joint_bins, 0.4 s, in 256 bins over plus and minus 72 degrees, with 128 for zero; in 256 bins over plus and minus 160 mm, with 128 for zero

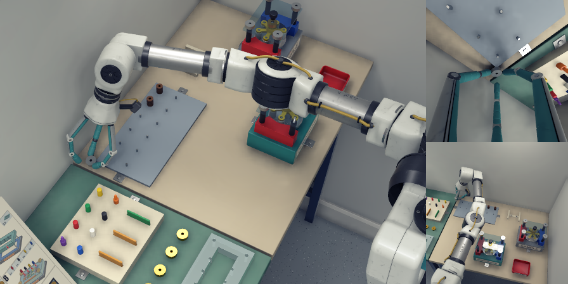R joints 90 5 -75 28 -92 78 89, 793 52 17, 13 31 -94, -39 89 24, 33, tips 0 -23 199, 20 11 199, -20 11 199. Torso joints 278. Base. Camera 48 793 1439, 29 -53 -80, -85 -52 4

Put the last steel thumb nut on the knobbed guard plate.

128 126 128 126 128 128 128 48 128 128 128 128 128 128 128 128 128 128 128 128 128
